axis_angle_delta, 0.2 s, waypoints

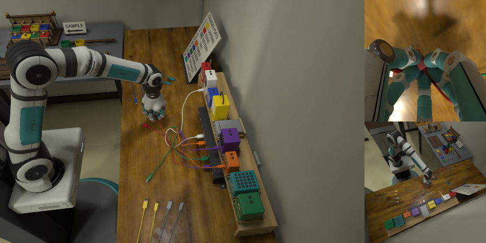R 483 268 40, -1 3 -100, 26 -96 -3, 11, tips 0 -21 144, 12 -5 147, 6 7 146, -7 8 146, -13 -5 147. Base. Camera 509 -465 906, 8 62 -78, 99 -12 1

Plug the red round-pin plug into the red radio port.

position: 0.1 0.1 0.2; rotation: -0.79 -0.50 0.37 0.5; gripper: 0.0; thumb: 0.0 -0.1 0.1; index: -0.6 0.3 -0.3; middle: -0.4 -0.4 -0.2; ring: 0.3 -0.2 -0.2; little: 0.7 0.3 -0.3
base: 0.0 -0.1 0.0
